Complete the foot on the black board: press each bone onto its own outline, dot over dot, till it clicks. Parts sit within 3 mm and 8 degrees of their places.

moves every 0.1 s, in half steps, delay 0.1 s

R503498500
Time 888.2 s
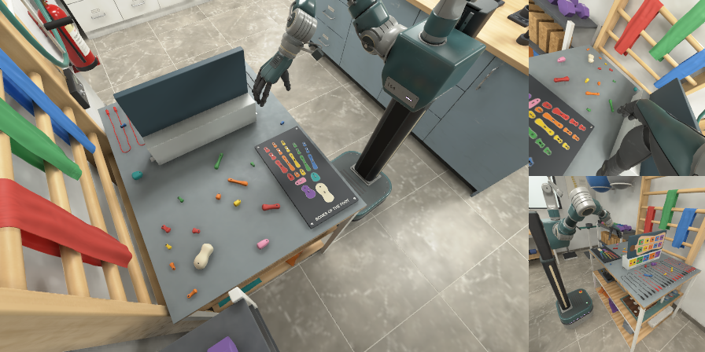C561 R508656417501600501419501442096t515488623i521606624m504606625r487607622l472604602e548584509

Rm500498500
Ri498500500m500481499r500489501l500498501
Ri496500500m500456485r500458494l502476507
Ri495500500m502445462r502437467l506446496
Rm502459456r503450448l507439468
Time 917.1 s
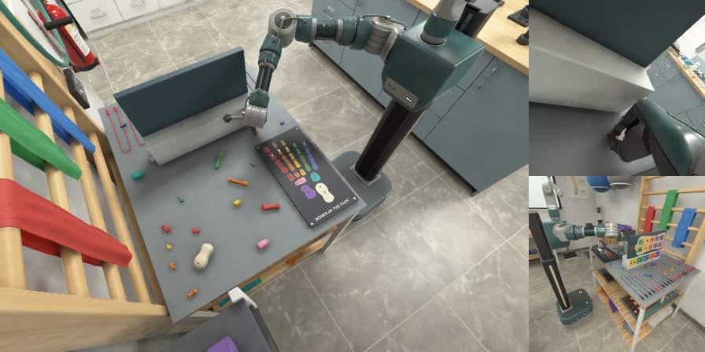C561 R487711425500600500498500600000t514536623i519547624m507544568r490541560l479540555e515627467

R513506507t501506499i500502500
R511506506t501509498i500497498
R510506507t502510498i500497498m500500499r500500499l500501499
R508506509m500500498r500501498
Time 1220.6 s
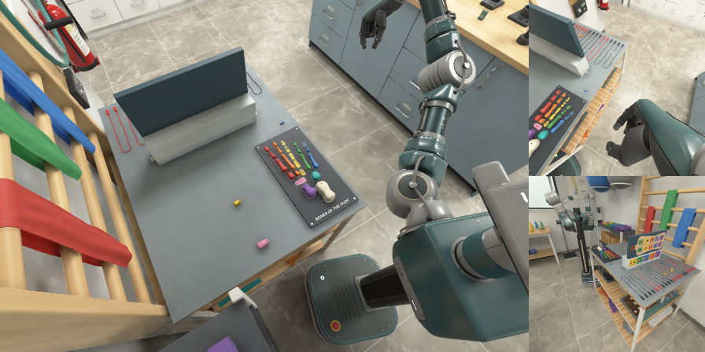C561 R587631447497581442446547570012t515528624i515566625m506544574r490540566l479539560e618612385

hold
R494500494
R497500494
hold
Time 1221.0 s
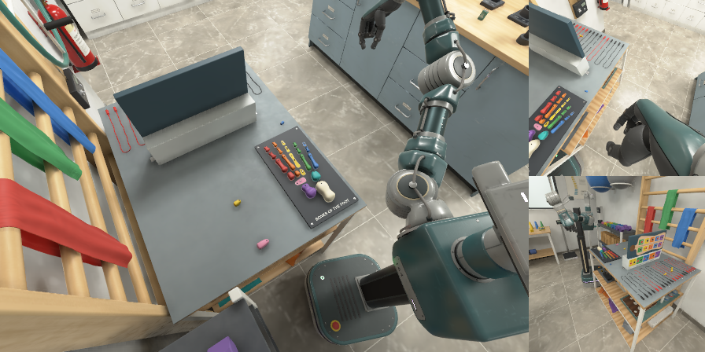C561 R586631447497581442446547570012t515528624i515566625m506544574r490540566l479539560e618613385

R497500494501500496500
R482500487507498487500
R468500479514498477500
R455506471520498469500
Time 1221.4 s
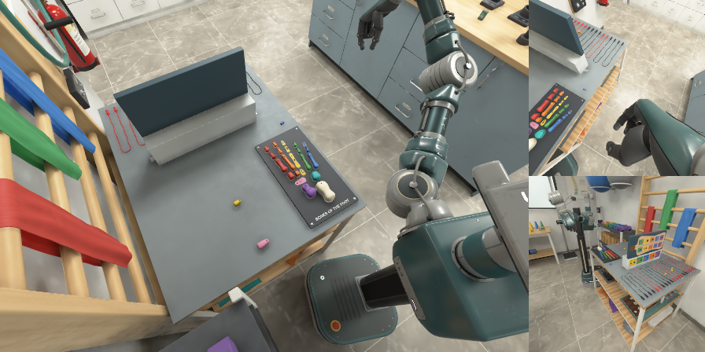C561 R583631445505584447450548572012t515528624i515566625m506544574r490540566l479539560e621612384

R446516466524496462500
R445528467526496458500
R452536471523496458500
R466540480519496462500
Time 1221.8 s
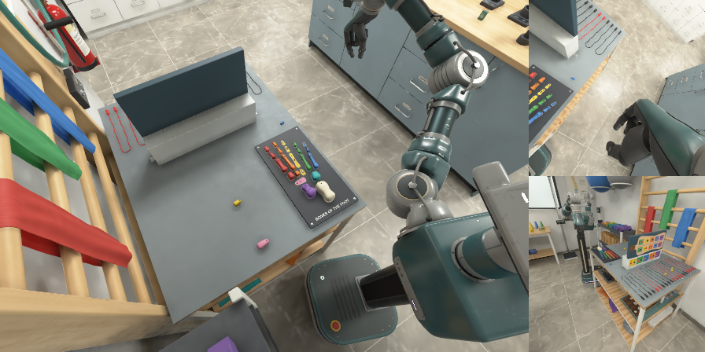C561 R575636440529588461461548579012t515528624i515566625m506544574r490540566l479539560e623610382

R477536486514496472500
R489520491509498486500
R497504494503500494500
hold
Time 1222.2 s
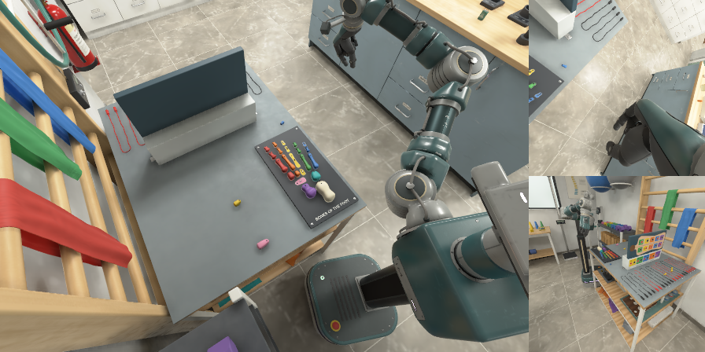C561 R571642438544584470467547582012t515528624i515566625m506544574r490540566l479539560e621608382

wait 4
R499498499
hold
hold
hold
R486516497503496503500
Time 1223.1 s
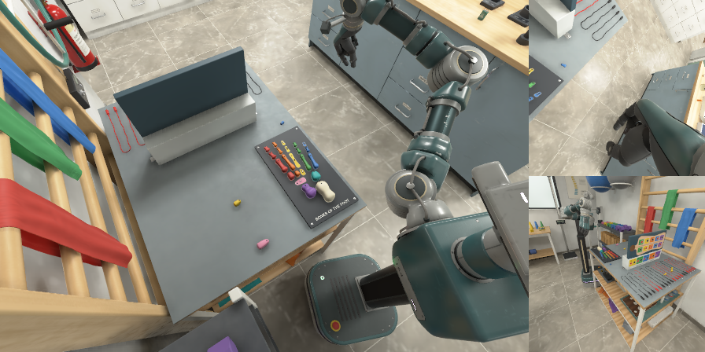C561 R572642438545584469467547582012t515528624i515566625m506544574r490540566l479539560e621607382

R470534496506494509500
R455552497508492511500
R443566497510488516500
R434582495513484518500
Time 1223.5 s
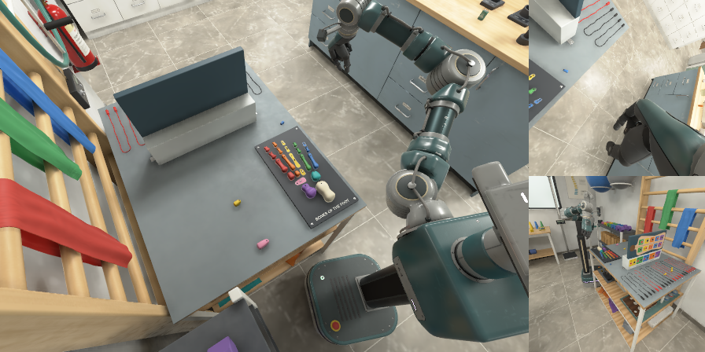C561 R566649438542587474462542582012t515528624i515566625m506544574r490540566l479539560e622611383

R428592495513484521500
R424596497511484523500
R424596497511484523500
R424596497513482524500
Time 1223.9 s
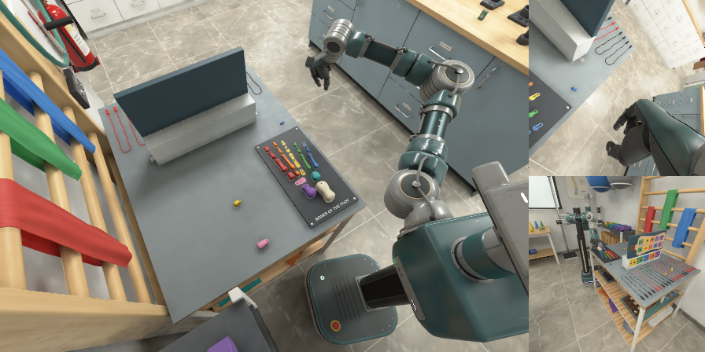C561 R551668438530594486447529580012t515528624i515566625m506544574r490540566l479539560e622621385

R426598497511482526500
R426598497510484524500
R431594498510484524500
R439584498508486523500
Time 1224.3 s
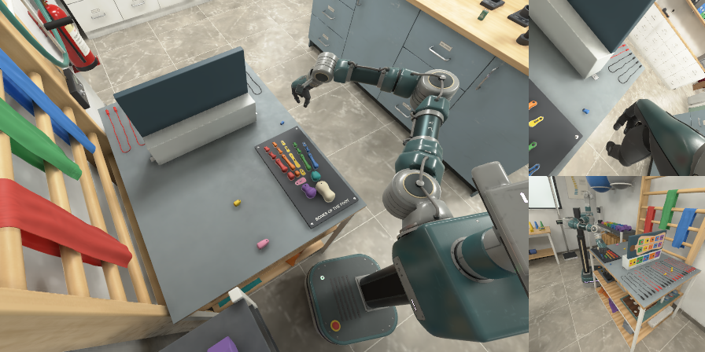C561 R534690438514599496433513573012t515528624i515566625m506544574r490540566l479539560e619629387

R449570500507488518500
R463554500504492513500
R477538500503494509500
R487518499503496506500
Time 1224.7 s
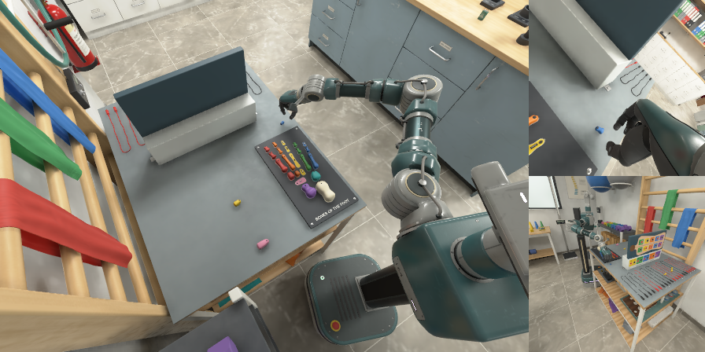C561 R522706438501600500426501567012t515528624i515566625m506544574r490540566l479539560e614635390

hold
hold
hold
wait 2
R501500499
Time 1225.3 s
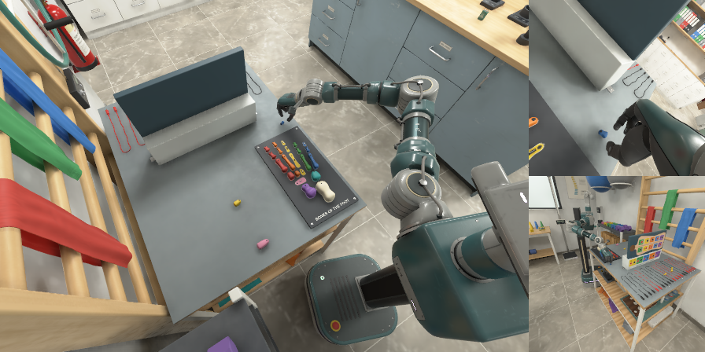C561 R520708438499600502424498566012t515528624i515566625m506544574r490540566l479539560e613636390

hold
hold
hold
R492510494
R484520493499500501500
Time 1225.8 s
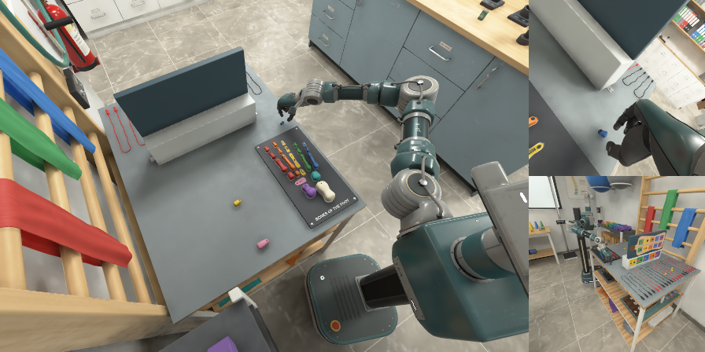C561 R520708439499600502425498566012t515528624i515566625m506544574r490540566l479539560e613636390

R486524494e479514507
R493522496e489514503
R500518497
R503514497
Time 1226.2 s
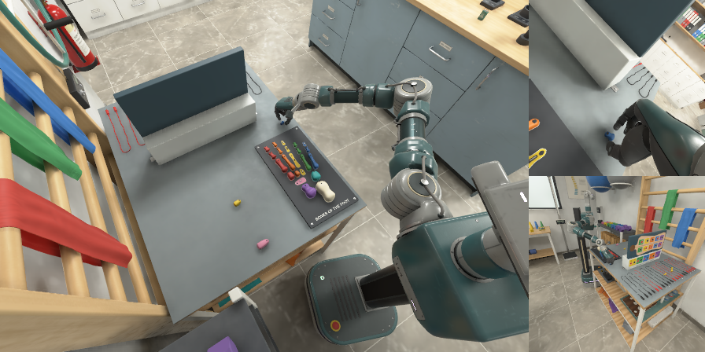C561 R518714438498600501424498566012t515528624i515566625m506544574r490540566l479539560e610638391

hold
R500504497
Rt500499501
hold
Rt500501501i500498500
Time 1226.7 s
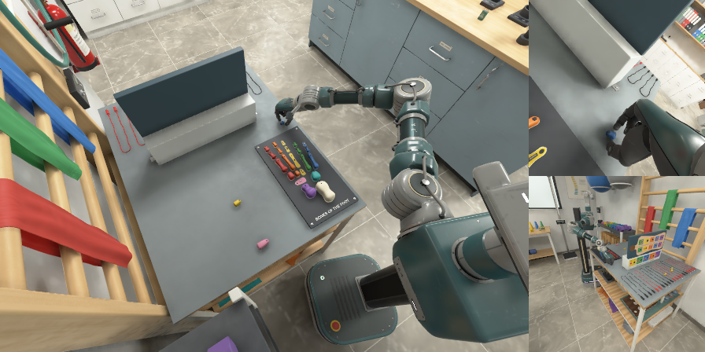C561 R518715438498600501425498566012t515528624i515566625m506544574r490540566l479539560e610638391

R500502497t500505500i500496500
Ri500496500
R500502497t500506500i500495500
Rt500506500i500495500
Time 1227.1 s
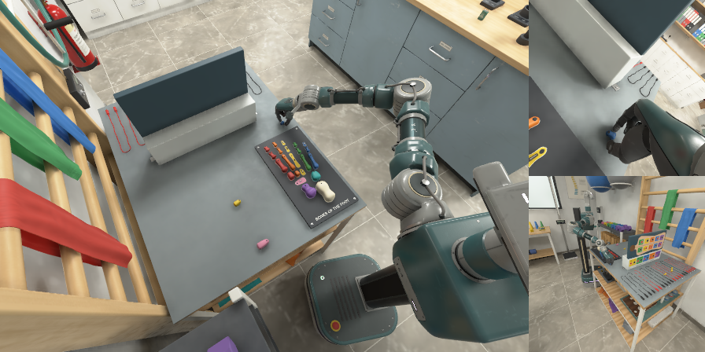C561 R518714438498600501425498566007t515530625i516561625m506544574r490540566l479539560e610638391

Rt500506499i501495500
Rt500507499i501495500
Rt500505499
Rt500505498i500496498m500500499r500500499l500500499
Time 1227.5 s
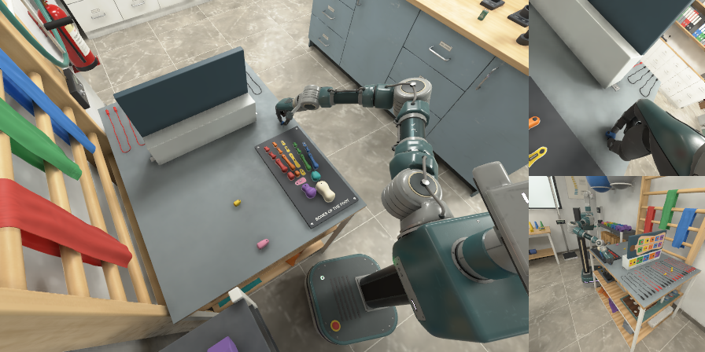C561 R518714438498600501425498566002t515534625i516558626m506544574r490540566l479539560e610638391

R500500497t501506498i501495498m501500497r500500497l500500498
R500484497501498499500t501508498i501493498l500500497
R500468497501492499500m500500497r500500497
R503462494500476500500m500500497r500500497l501501498
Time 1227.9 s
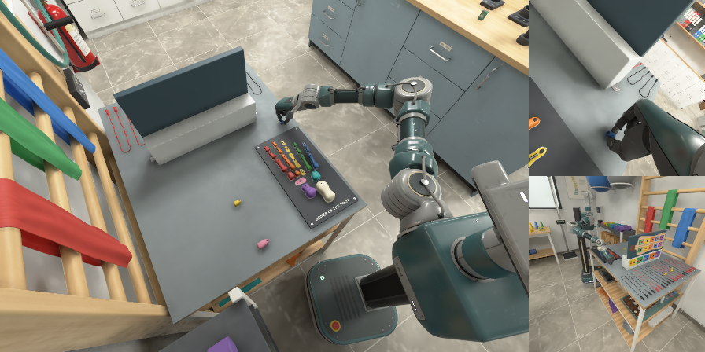C561 R518712438499600501424498565001t515535624i516557626m507544572r490540563l479539557e610638391

R506464492500458500500t500506499i500494498m500500497r500501498l500501498e514506494
R509466486500444500500
R511468477499436501500
R517472472501434501500t501506498i501495498
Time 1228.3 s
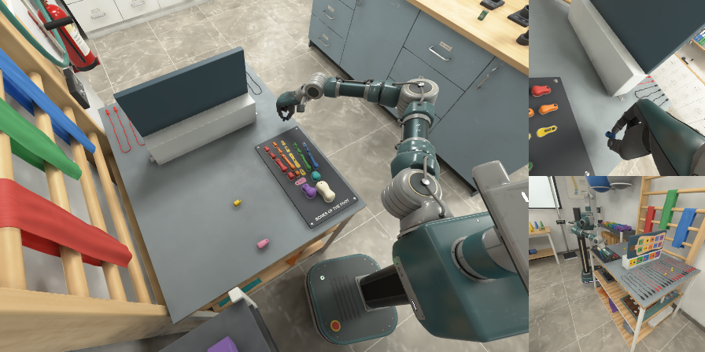C561 R520704435499600500405499530001t515534625i516557626m507544569r491541561l479540555e614639389

R519478468501432501500
R520484463500430500500
R520488463500430500500
R521490462500432500500
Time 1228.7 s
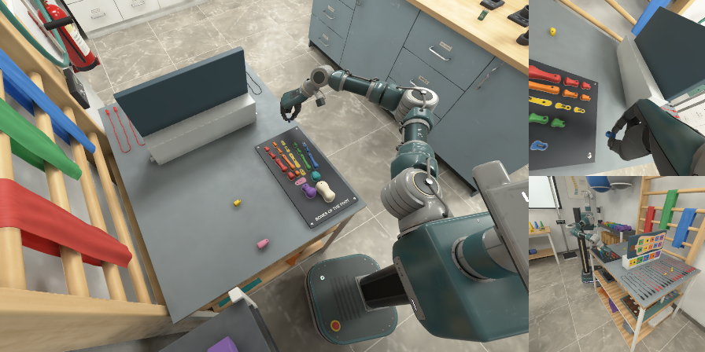C561 R524701429498600499401498486001t515535625i516558626m507544568r491541561l479540555e615644388

R521492462500432500500t501507498i501493498m500500499r499501499
R521496462500432500500
R523498463500434500500l500501499
R520498466500440497500m500500499
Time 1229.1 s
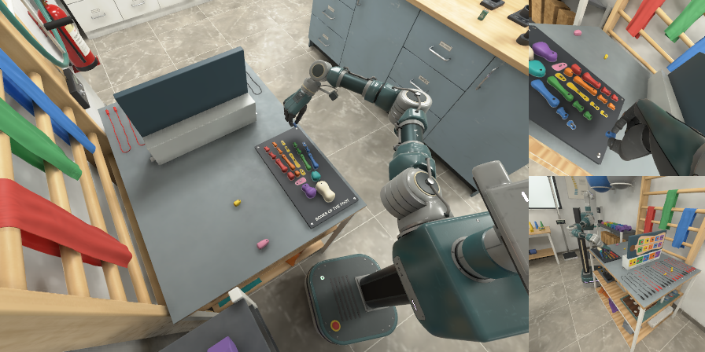C561 R529699422498600498420497440001t515535624i516557626m507544568r490541560l478540555e612647389

R514498472500450497500
R509500483500470500500
R504500493500490500500t501506499i501494499
Rt501505499
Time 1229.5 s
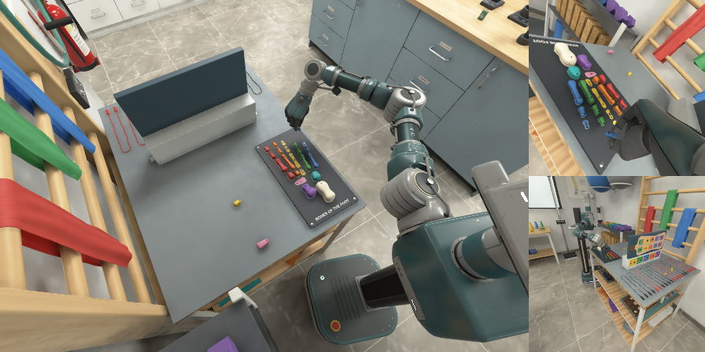C561 R532699417498600497441497419001t515535624i516557626m507544567r490542560l478541554e608646391

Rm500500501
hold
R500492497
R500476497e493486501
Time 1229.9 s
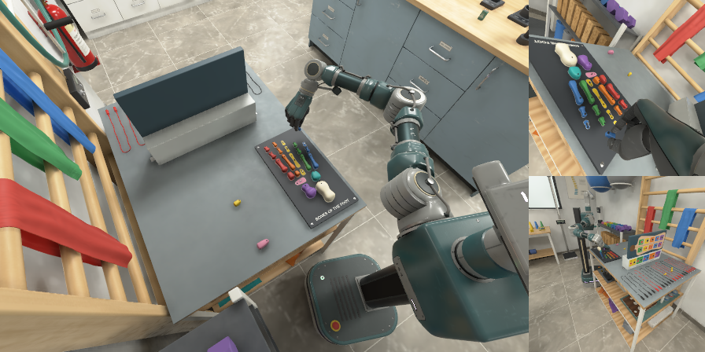C561 R532699417499600497441497419001t515535625i516557626m507544568r490542560l478541554e608646391

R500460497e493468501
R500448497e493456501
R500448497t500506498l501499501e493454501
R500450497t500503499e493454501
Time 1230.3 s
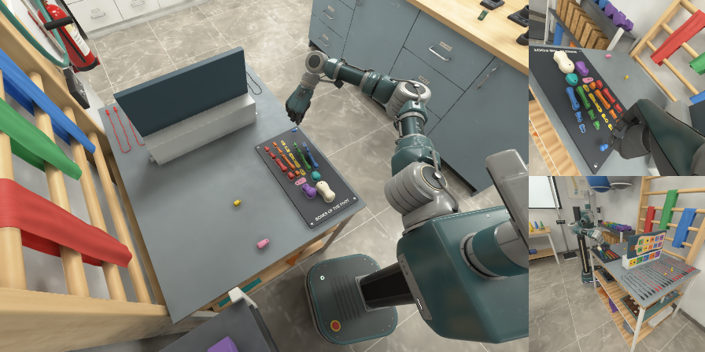C561 R532690417499600497441497419000t516539624i517552625m507544568r490542560l478541554e608640391

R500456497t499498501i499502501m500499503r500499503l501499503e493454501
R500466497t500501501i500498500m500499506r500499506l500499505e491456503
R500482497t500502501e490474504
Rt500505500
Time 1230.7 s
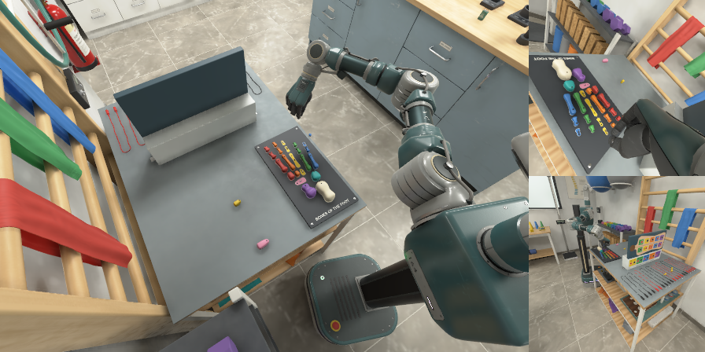C561 R532681417499600497441497419000t515539624i516553626m507543572r490540564l479539558e608630390

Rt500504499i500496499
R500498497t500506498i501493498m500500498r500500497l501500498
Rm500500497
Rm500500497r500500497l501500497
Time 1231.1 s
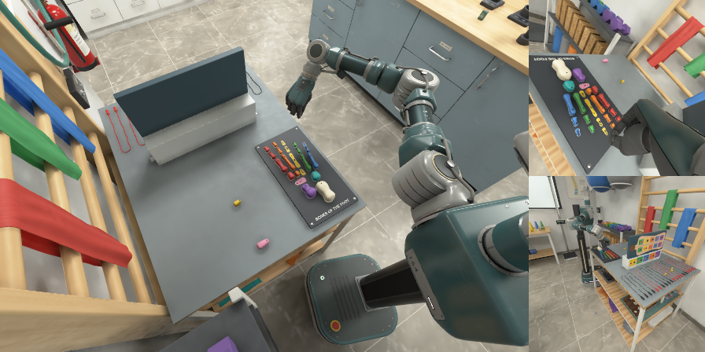C561 R532682417499600497441497419000t515540625i517552626m507543573r490540564l479539559e608629391

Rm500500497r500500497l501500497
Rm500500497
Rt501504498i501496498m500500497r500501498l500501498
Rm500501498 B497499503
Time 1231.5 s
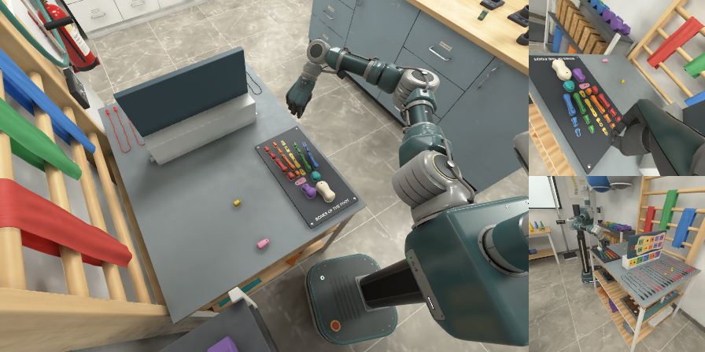C561 R532682417499600497441497419000t515540625i517551625m507543568r490541561l479539555e608629390

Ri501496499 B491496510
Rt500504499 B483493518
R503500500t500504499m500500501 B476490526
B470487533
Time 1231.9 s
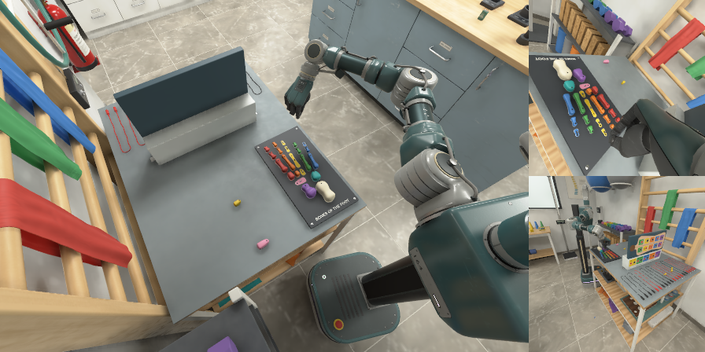C561 R530682417499600498444497417000t515540624i517551626m507544567r490541560l479540555e608629393

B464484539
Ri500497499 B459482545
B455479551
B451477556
